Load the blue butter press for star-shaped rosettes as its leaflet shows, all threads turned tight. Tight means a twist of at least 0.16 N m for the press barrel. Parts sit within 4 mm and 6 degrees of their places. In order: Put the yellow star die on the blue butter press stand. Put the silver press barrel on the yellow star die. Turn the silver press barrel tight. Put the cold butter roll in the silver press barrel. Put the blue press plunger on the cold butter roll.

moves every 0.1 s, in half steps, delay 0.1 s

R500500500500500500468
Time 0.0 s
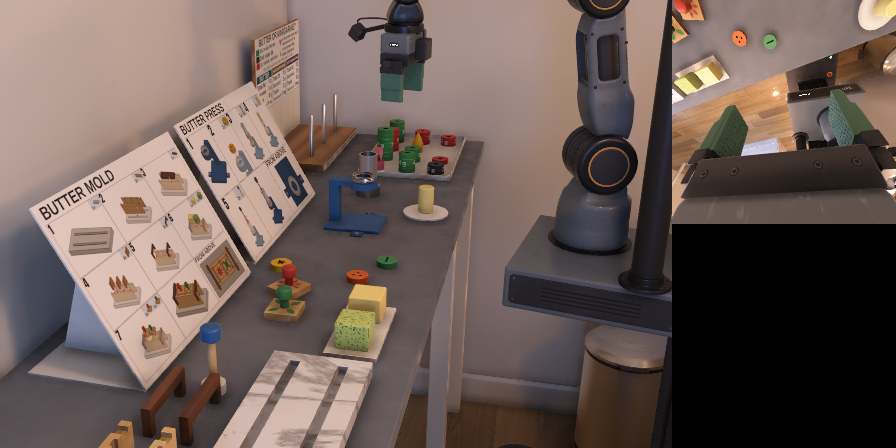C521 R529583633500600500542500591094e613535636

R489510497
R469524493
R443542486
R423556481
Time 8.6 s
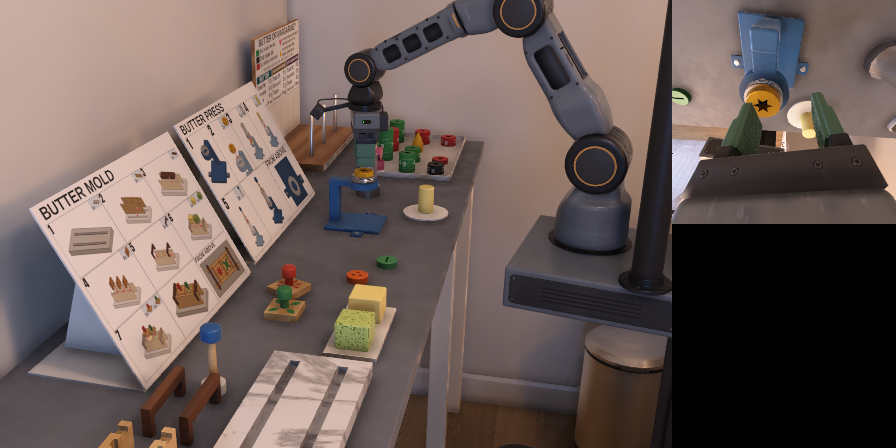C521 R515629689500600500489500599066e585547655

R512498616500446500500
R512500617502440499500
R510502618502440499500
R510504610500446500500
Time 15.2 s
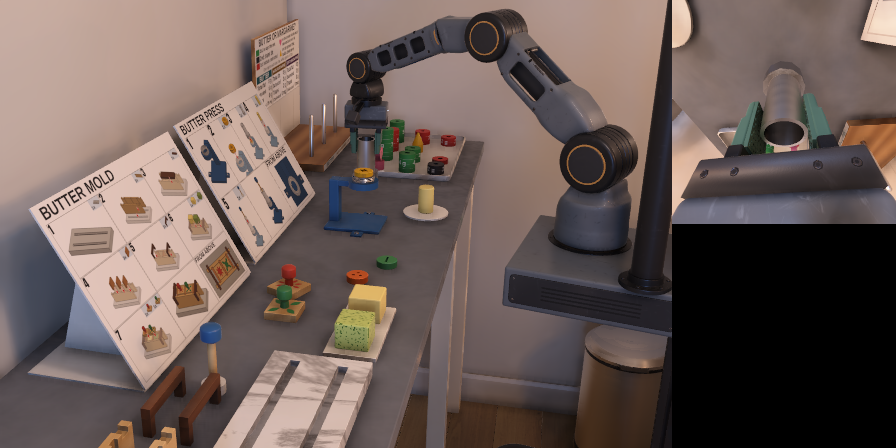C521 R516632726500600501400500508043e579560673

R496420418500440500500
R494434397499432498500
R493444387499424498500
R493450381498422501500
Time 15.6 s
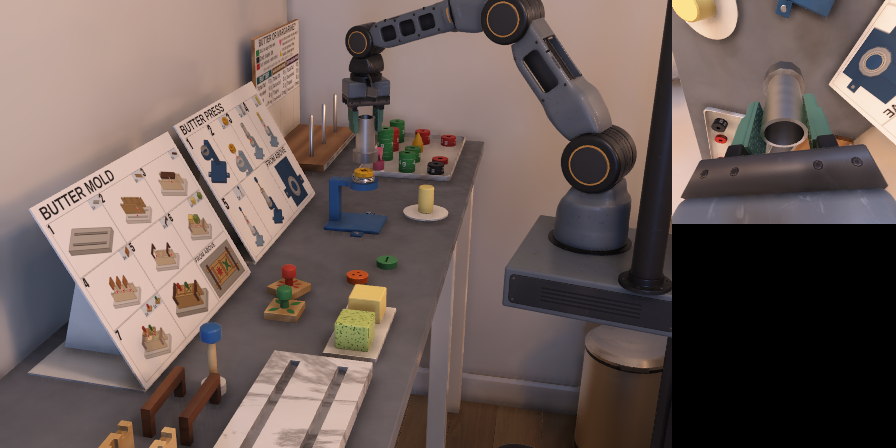C521 R515619709500600501405501467043e583552664

R495454380498426501500
R496464389499438498500
R493478402499450498500
R494502433498466501500
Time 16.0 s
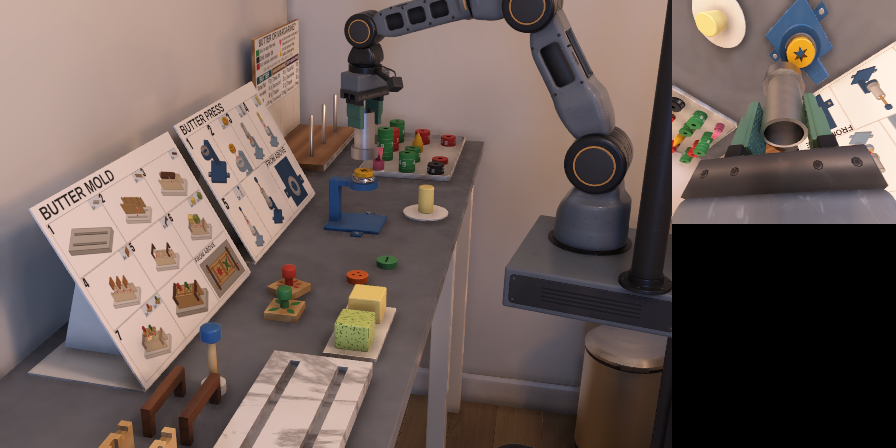C521 R514610683500600501436501423043e590543650

R497522463498480501500
R500520485
R498508494500498500500
hold
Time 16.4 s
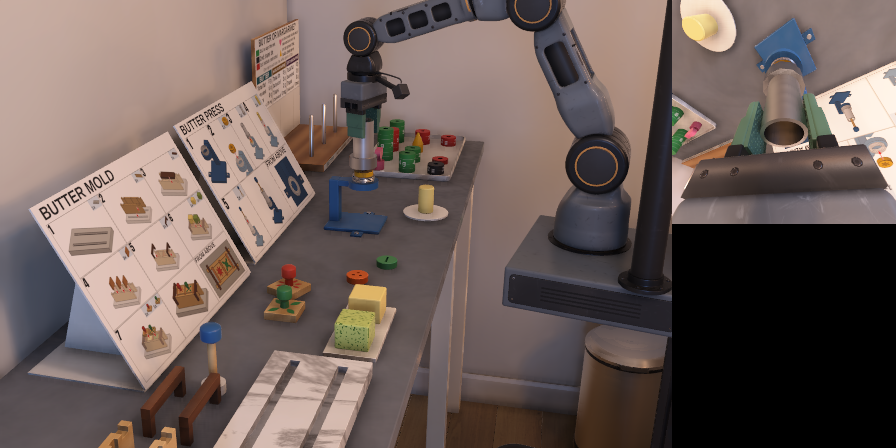C521 R513613678500600500443500418043e590543649

hold
R497508505496500495500
R495518506493500490500
R492520507492500488500
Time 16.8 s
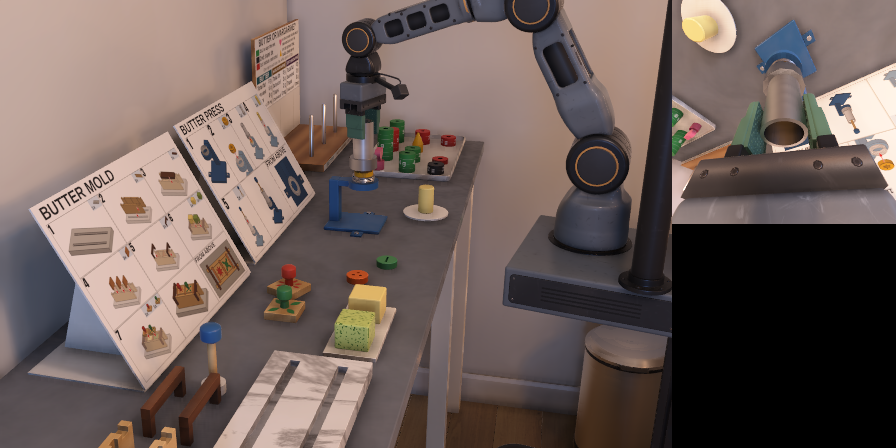C521 R513615678504600498443500418043e587544650

R492516507493500490500
R495512504
R499510502
R503504497
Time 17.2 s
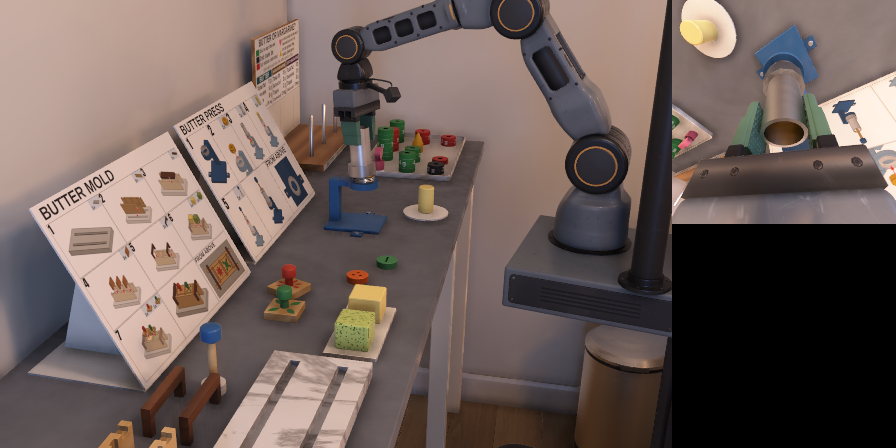C521 R512618679508600494443500418043e584547652

R507502496
R508504493503500503500
R508504493507500510500
R507504494507498510500
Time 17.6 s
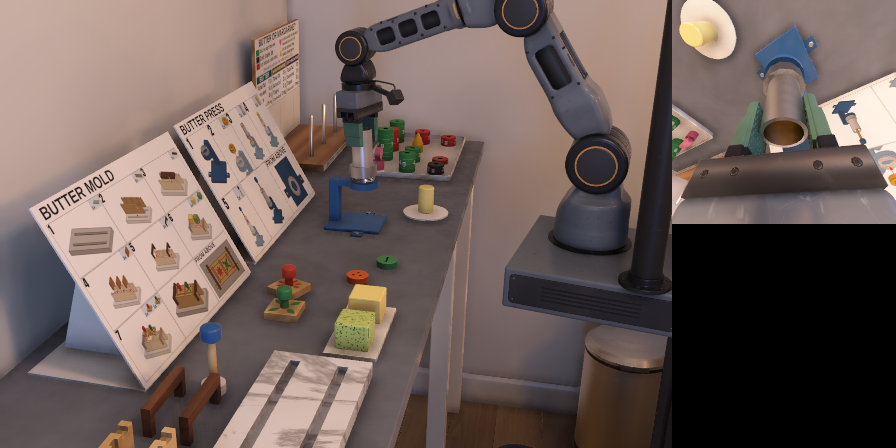C521 R513618678505600496443500418043e585546651

R503502497505500509500
R501502498504498505500
hold
hold
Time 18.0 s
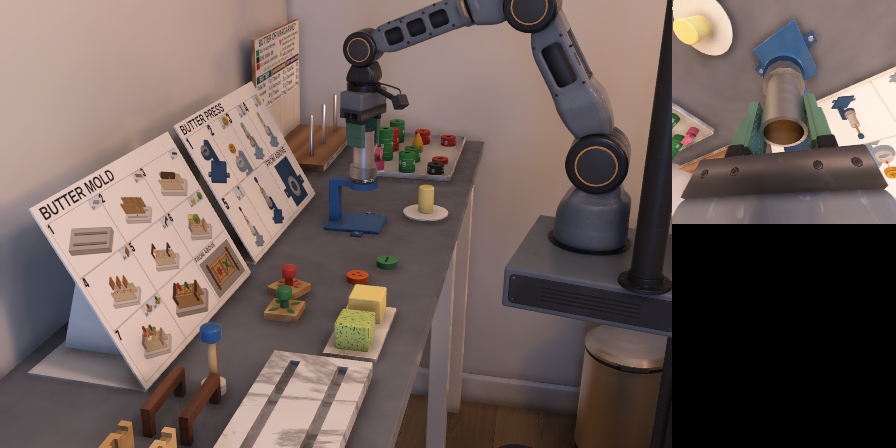C521 R513619678500600500443500418042e589544649

R501502498502548499500
R501504498500598500500
R501504498500620500500
R501504498500622500500
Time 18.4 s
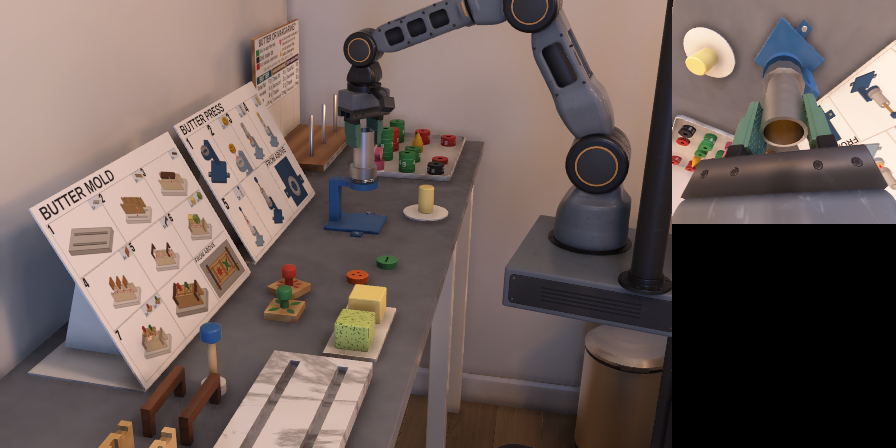C521 R513619678500600500408500461042e589544649

R501504498500624500500
R499504496500624500500
R499504496500624500500
R499504496501624502500
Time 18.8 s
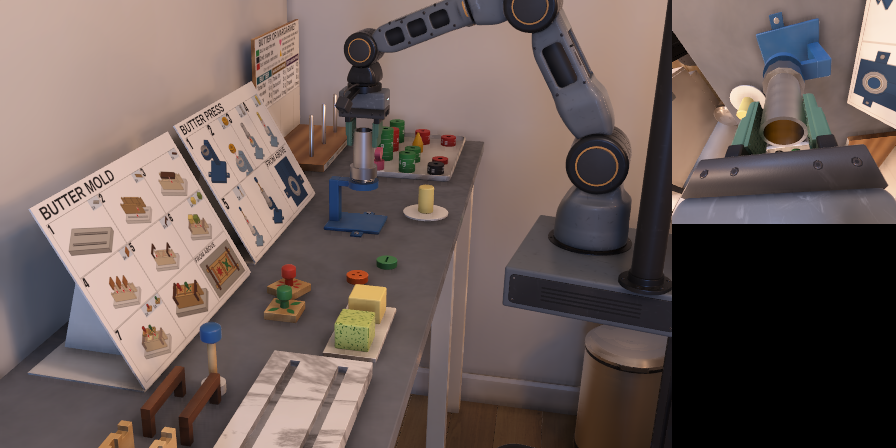C521 R514619678500600500412500547042e589544649

R499504496501624502500
R497502497501624502500
R497502497501624502500
R498502499501624502500
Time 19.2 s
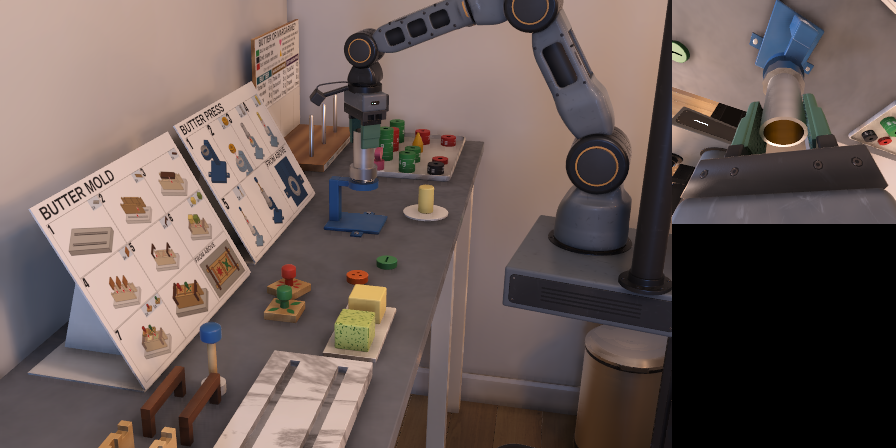C521 R514619678501600500482500598042e589544649

R496502499501624502500
R496502499501624502500
R496502499501624502500
R496502501501624502500
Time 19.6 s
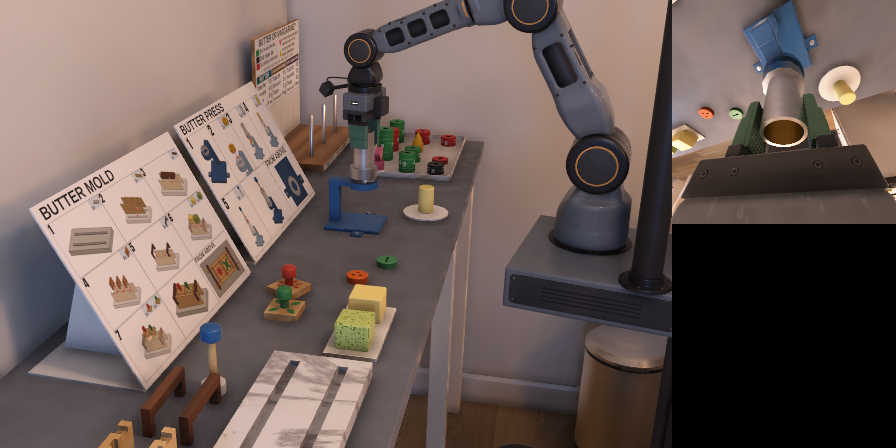C521 R514619678501600499566500576042e589544649

R496502501501624502500
R496502501502624501500
R498502501502624501500
R499502502502624501500
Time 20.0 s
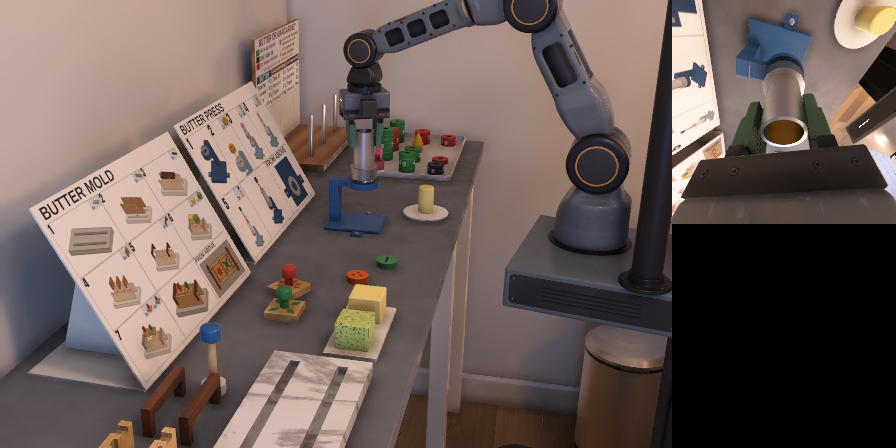C521 R514619677500600500600500496042e589544649

R499502502501622502500
R501502502501622502500
R501502502501622502500
R501502502501622502500
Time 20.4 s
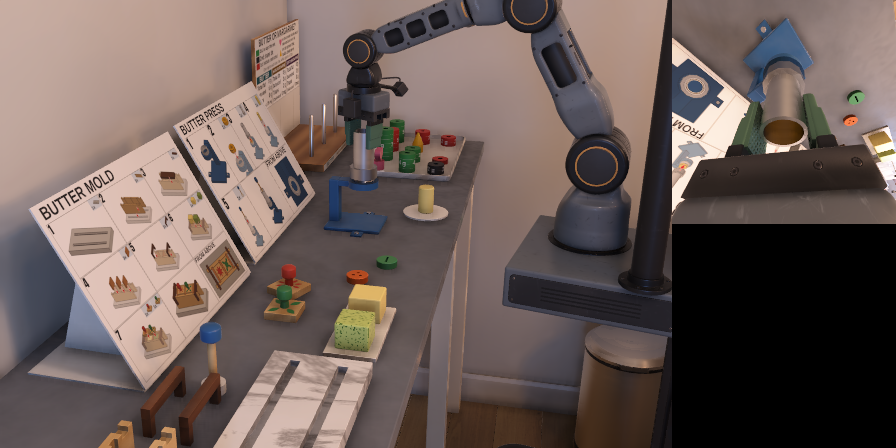C521 R513619678501600500568499426042e589544649

R501502502501624502500
R502504499501616502511
R502504499501572502500
R502504499501528502500
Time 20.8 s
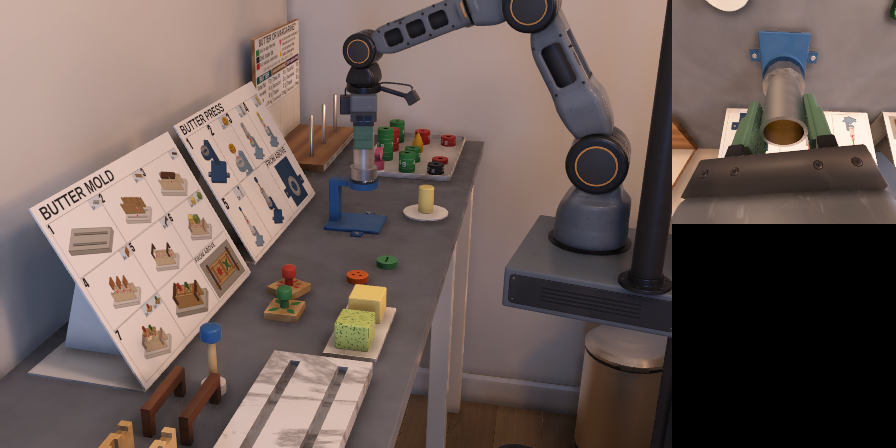C521 R513619678500600500488500401042e588544649

hold
hold
hold
R500498500500490500500
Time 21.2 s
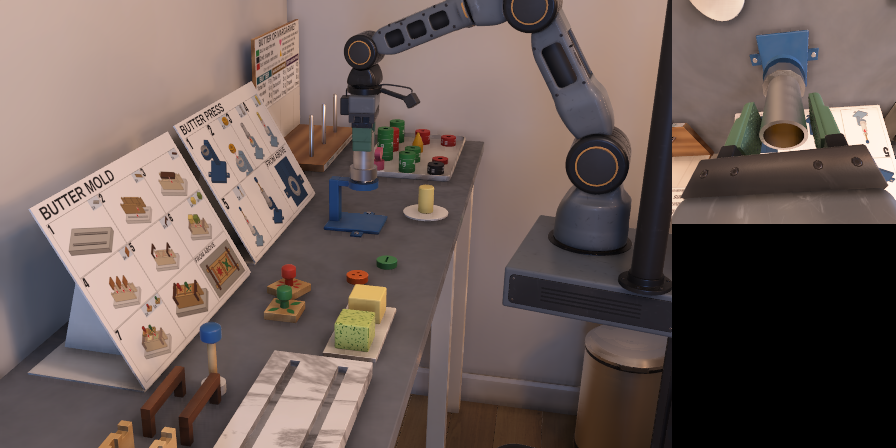C521 R514620678500600500485500401053e589544649

R500500500502450499500
R500500500502406499500
R500500500500384500500
R500500500499380498500
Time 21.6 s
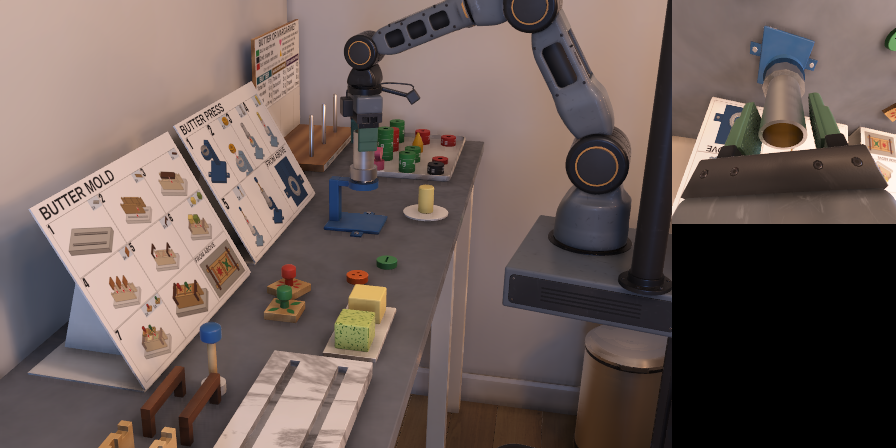C521 R514620678500600500541500409053e589544649

R500500500499378498500
R500500500500378500500
R501500502500378500500
R501500502500380500500
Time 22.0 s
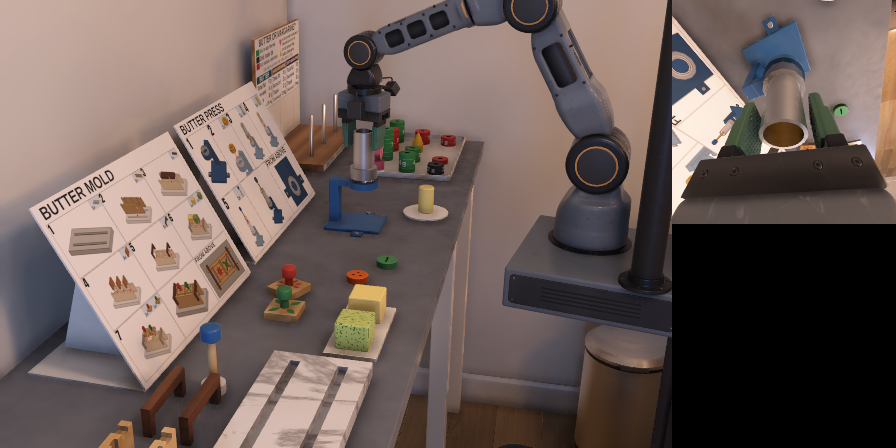C521 R514620678500600500593500464053e589544649

R498500501500380500500
R500500500500378500500
R500500500501378498500
R500500500501380498500
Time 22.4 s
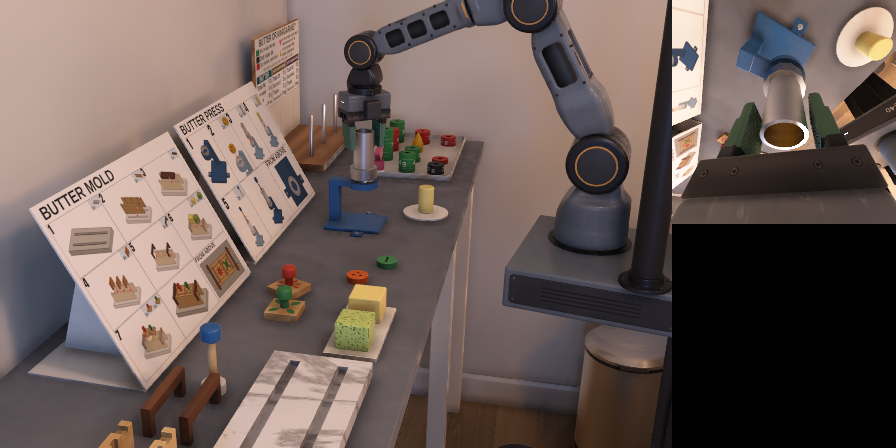C521 R514620678500600500587500549053e589544649

R499500498500380500500
R500500500500378500500
R500498500500378500500
R500500500499378498500
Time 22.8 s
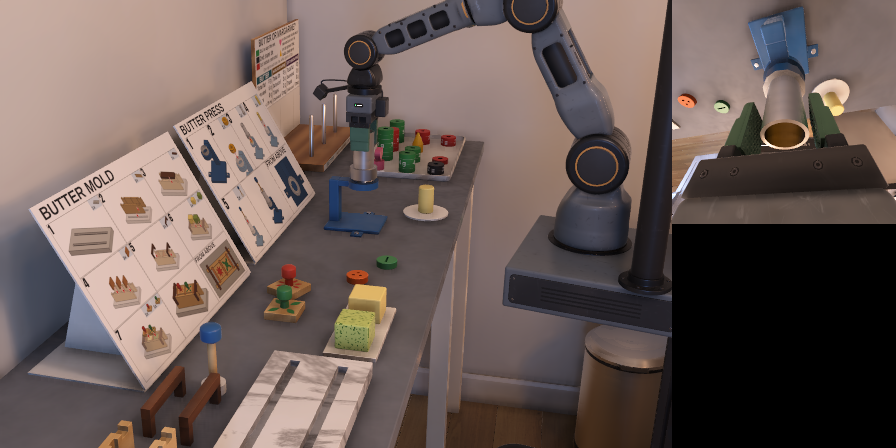C521 R513620678500600500505500600053e589544649

R500500500499380498500
R500500500500380500500
R500500500500378500500
R500500500502378499500
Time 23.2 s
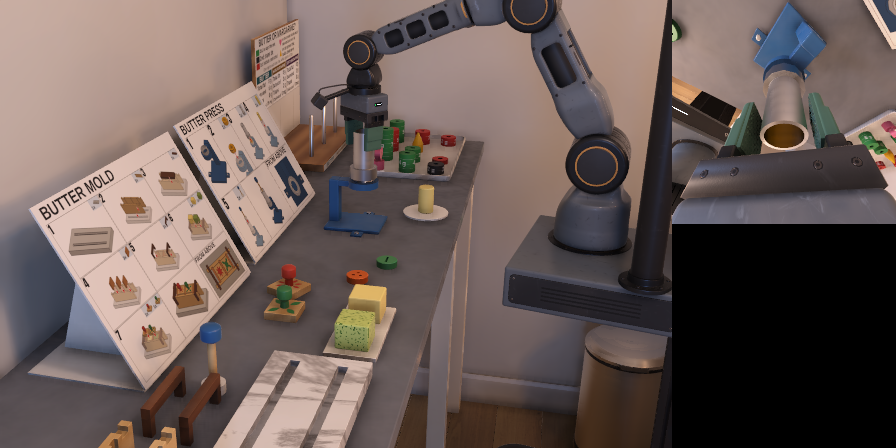C521 R514620678500600500426500567053e589544649

R500500500502378499500
R500500500500380500500
R501500502500380500500
R501500502500378500500
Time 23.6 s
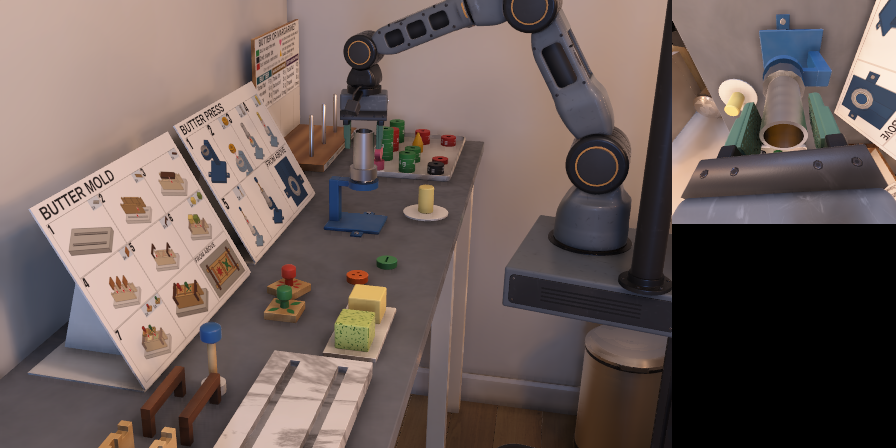C521 R513620678500600500401500486053e589544649

R500500500500378500500
R500500500500386500479
R500500500500422500500
R500500500500462500500
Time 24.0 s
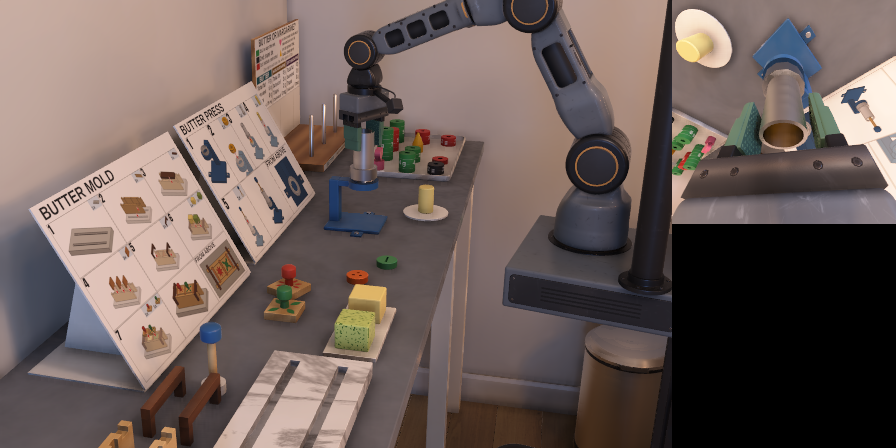C521 R513620678500600500439500421053e589544649

R500500500500486500500
hold
hold
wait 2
R500500500500546500500
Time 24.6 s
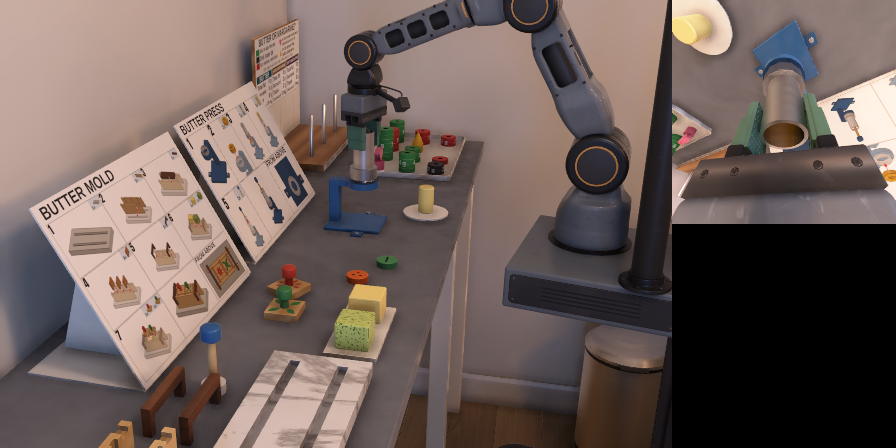C521 R514620678500600500444500417043e589544649

R500500500500594500500
R500500500500614500500
R499500498500614500500
R499500498500614500500
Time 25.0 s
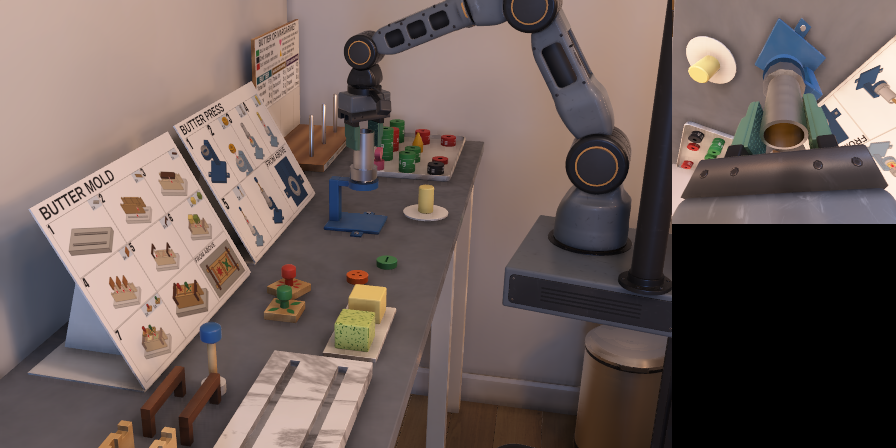C521 R514620678500600500406500467043e589544649

R499500498500612500500
R499500498500614500500
R499500498501614502500
R500500500501614502500
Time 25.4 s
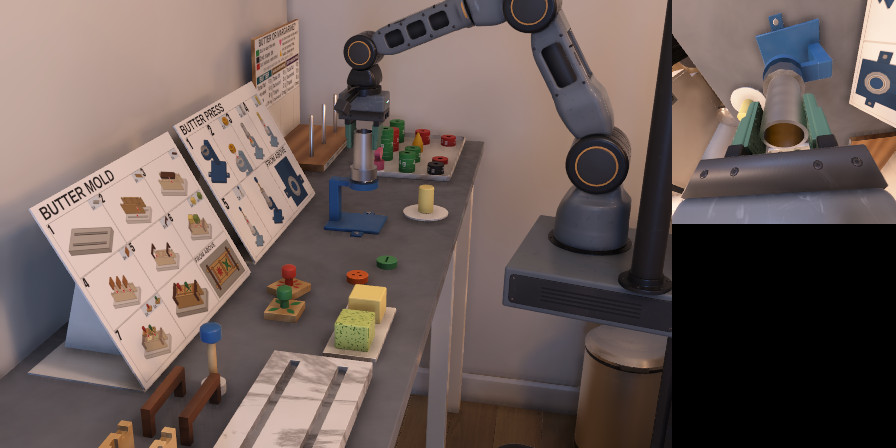C521 R514620678501600500412500548043e588544649

R500500500501614502500
R500500500501614502500
R498500499501614502500
R498500499501614502500
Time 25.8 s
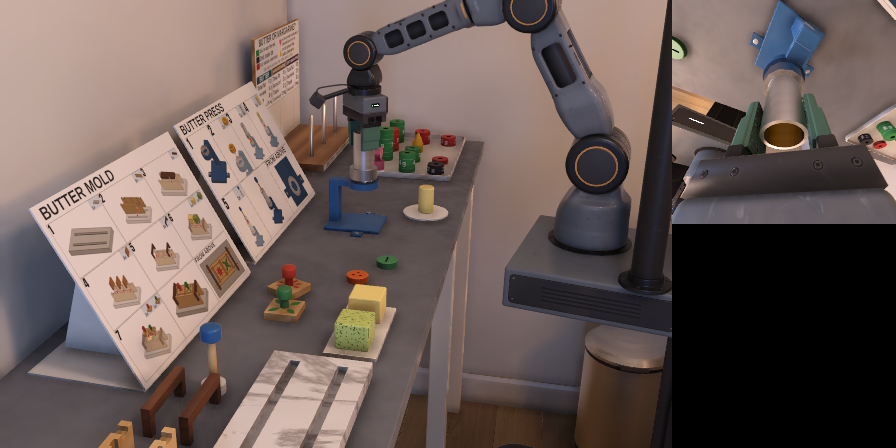C521 R514620678501600500466500594043e588544649

R498500499501614502500
R498500501501614502500
R498500501501614502500
R498500501502614501500
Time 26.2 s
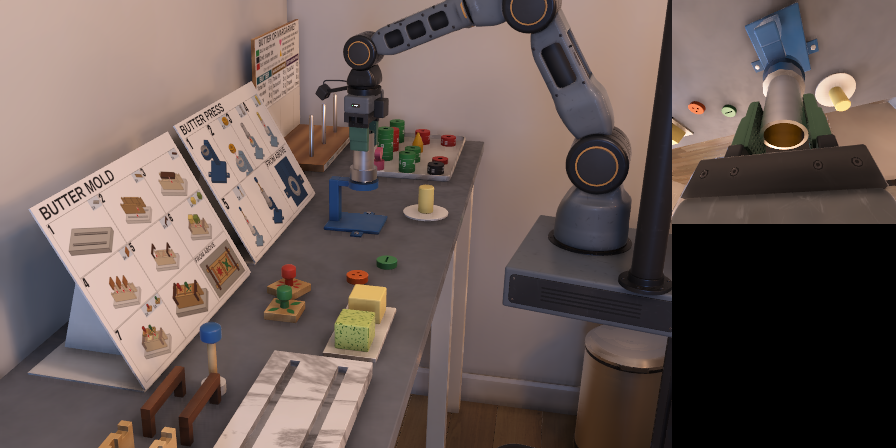C521 R514620678501600499556500583043e588544650

R500500500502614501500
R500500500502614501500
R500500500501614502500
R500500500501614502500
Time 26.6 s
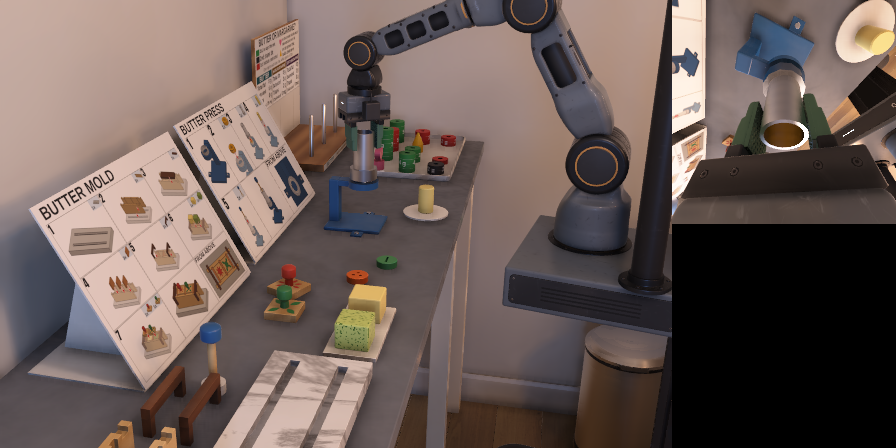C521 R514620678500600500599500514043e588544649

R500500500501614502500
R500500500501614502500
R500500500501614502500
R500500500501614502500
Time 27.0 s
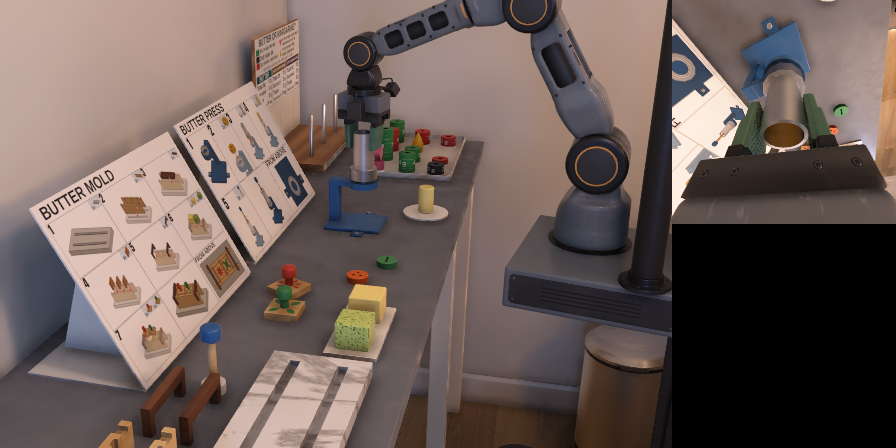C521 R514620678501600500583499444042e588544649

R500500500501614502500
R500500500501614502500
R500500500501606502511
R500500500502566501500
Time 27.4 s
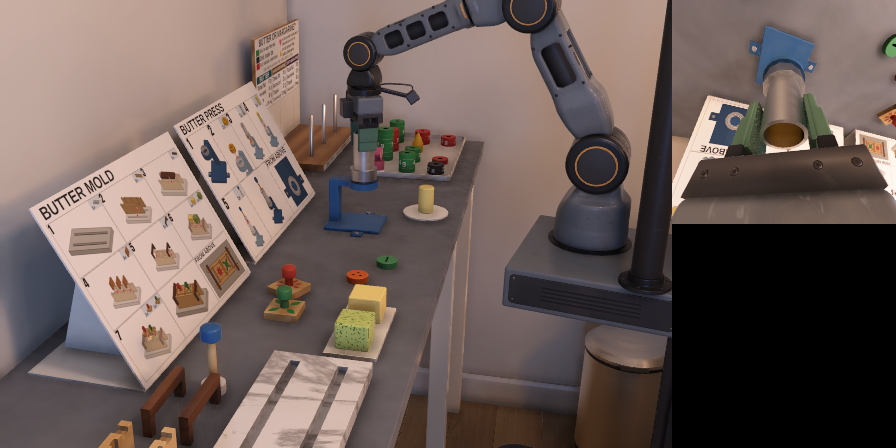C521 R514621678500600499505499400042e588544650

R500500500502526501500
hold
hold
R500500500500498500500
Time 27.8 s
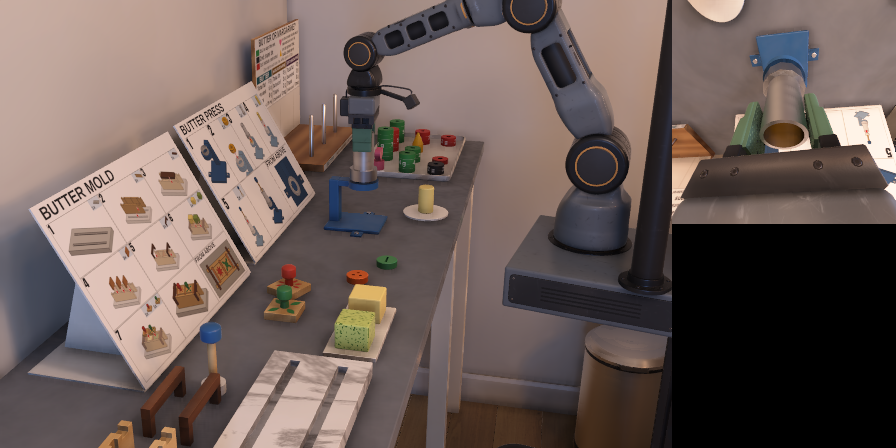C521 R514621678500600500484500401053e588544649

R500500500500490500500
R500500500500450500500
R500498500500406500500
R500500500500384500500
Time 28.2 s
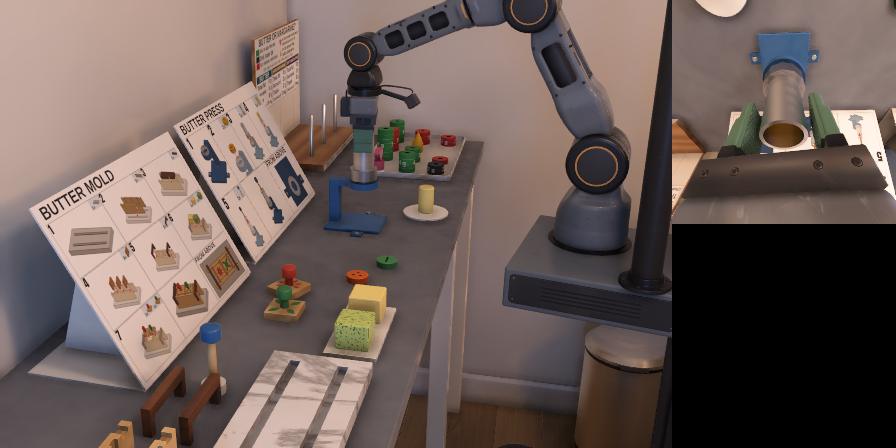C521 R514621678500600500509500400053e588544649

R498500501500380500500
R500500500500380500500
R500500500502378499500
R500500500502378499500
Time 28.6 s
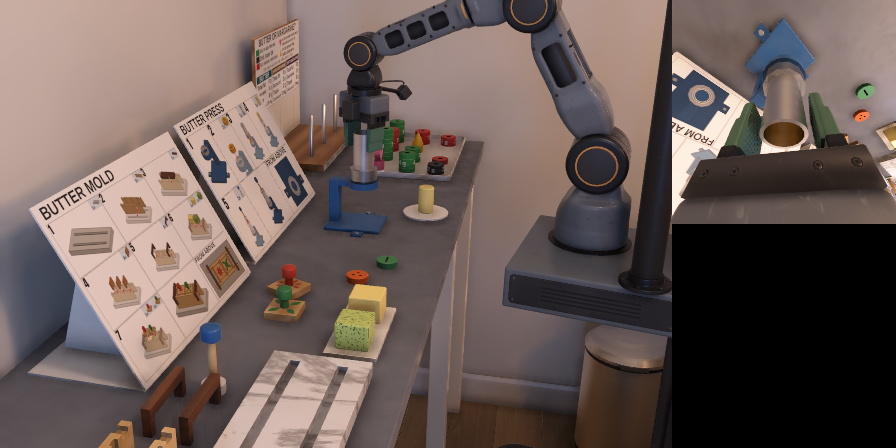C521 R513621678500600500575500434053e588544649

R500500500499378498500
R500500500499380498500
R501500502500380500500
R500500500500380500500
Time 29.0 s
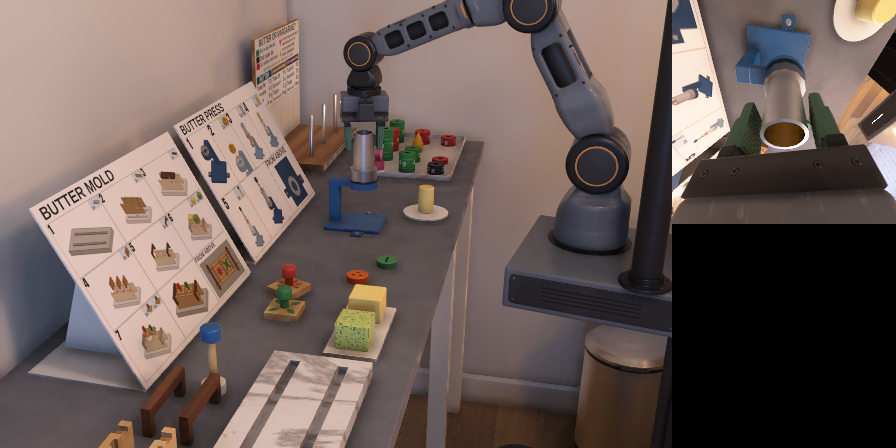C521 R514621678500600500599500517053e588544649

R500500500500378500500
R500500500499378498500
R500500500502380499500
R500500500502380499500
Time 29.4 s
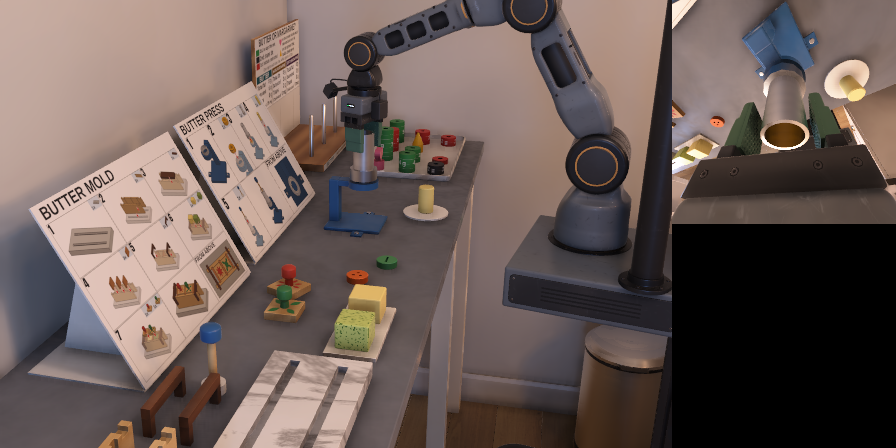C521 R514621678500600500539500592053e588544649

R500500500500378500500
R500500500499378498500
R500500500499380498500
R500498500500380500500
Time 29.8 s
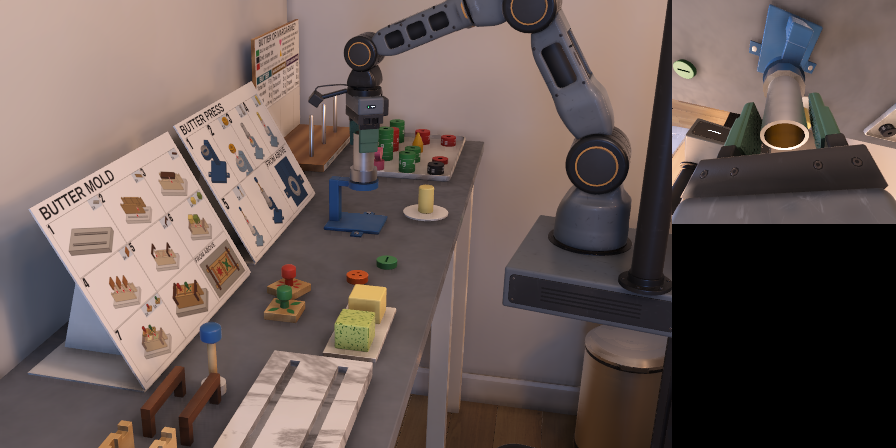C521 R514621678500600500453500588053e588544649

R500500500500386500479
R500500500500420500500
R500500500500460500500
hold
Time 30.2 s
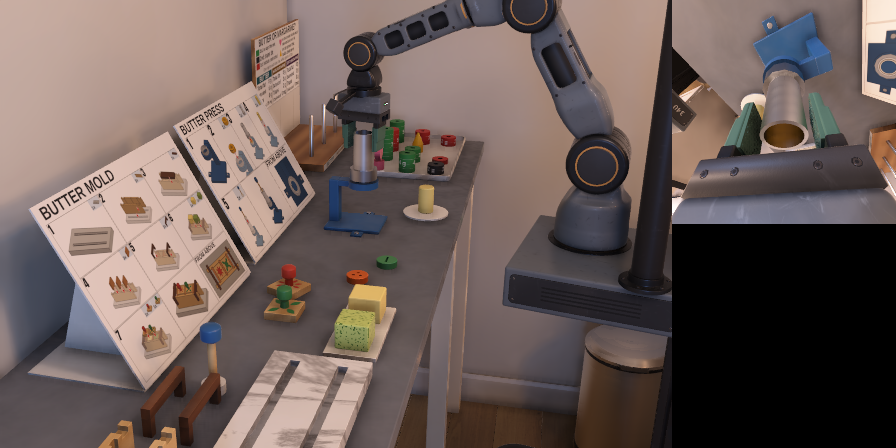C521 R513621678500600500408500539053e588544649

hold
R500500500500500500500
hold
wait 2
R500500500500546500500
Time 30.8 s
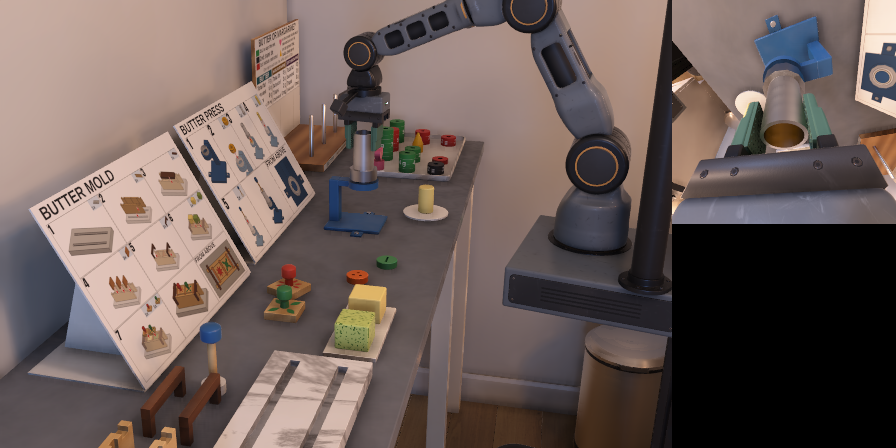C521 R514621678500600500407500536043e588544649

R500500500500592500500
R500500500500612500500
R500500500500614500500
R500500500501614502500
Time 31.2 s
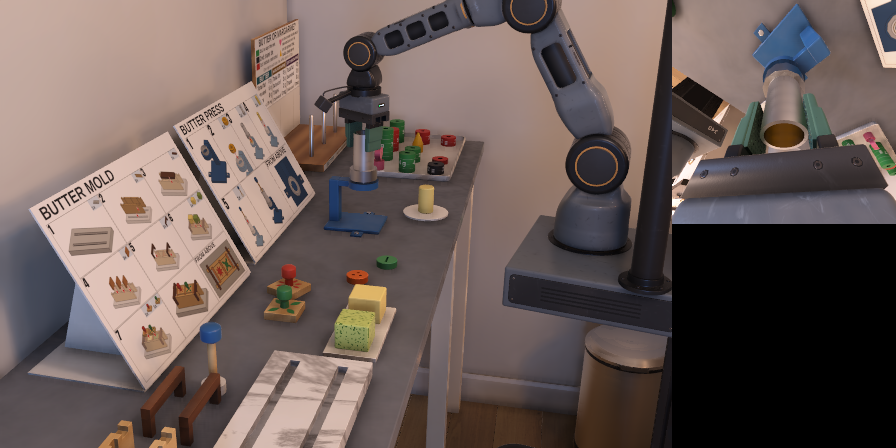C521 R514621678500600500446500584043e588544649

R500500500501614502500
R500500500501614502500
R500500500501614502500
R500500500501614502500
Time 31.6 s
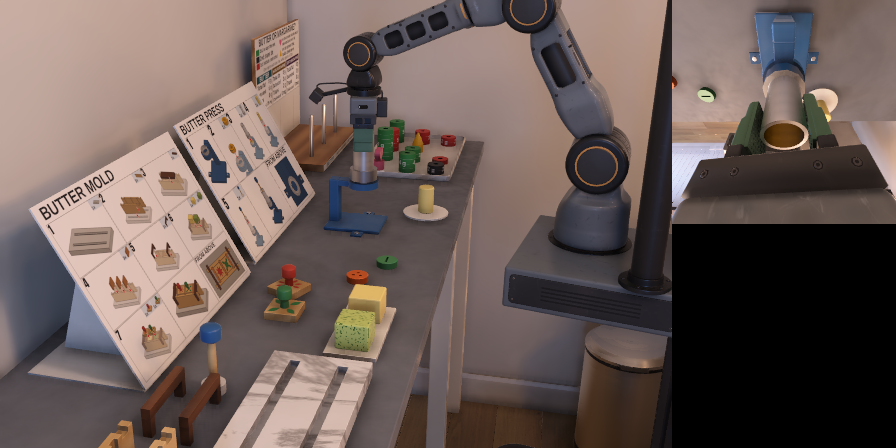C521 R514621678500600500527500596043e588544650

R500500500501614502500
R500500500501614502500
R499500498501614502500
R499500498501614502500
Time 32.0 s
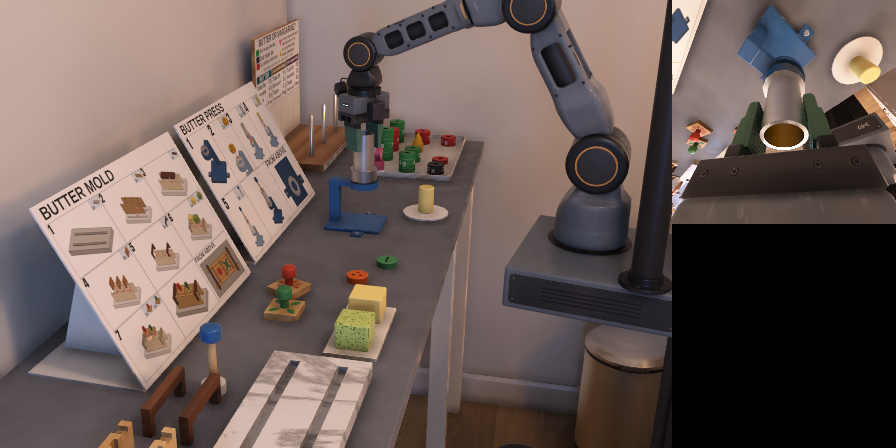C521 R514621678500600500584500554043e588544650

R499500498501614502500
R499500498501614502500
R499500498501610502500
R499500498501598502500
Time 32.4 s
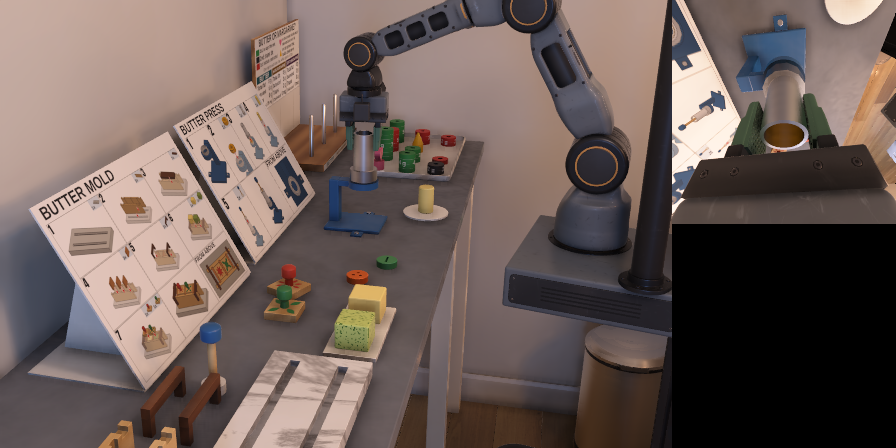C521 R514621678500600500593500464043e588544650

R499500498501582502500
R498500499500564500500
R498500499500550500500
R498500499502540501500
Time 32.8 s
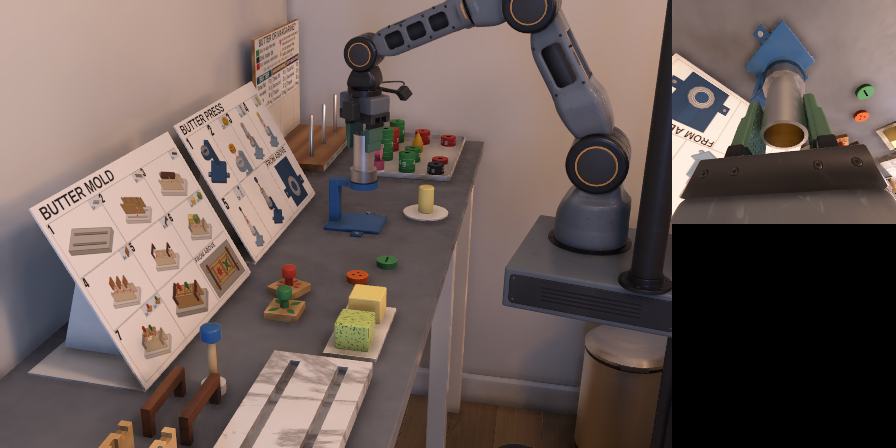C521 R514621678500600499564499423043e588544650

R498500499502534501500
R498500499500530500500
R498500499500528500500
R498500499500522500500
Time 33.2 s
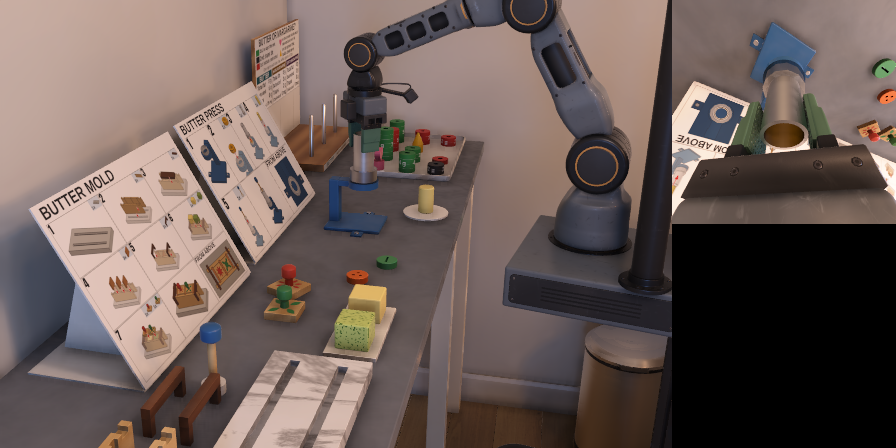C521 R514621678500600500539499408043e588544650

R498500499500516500500
R500500500500498500500
hold
hold
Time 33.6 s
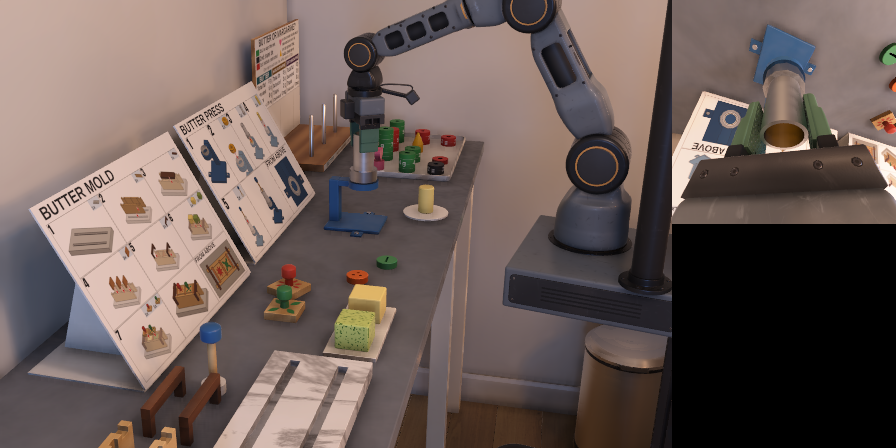C521 R514621678500600500532499405043e588544650

R500500500500498500500
hold
R500500500500498500513
hold
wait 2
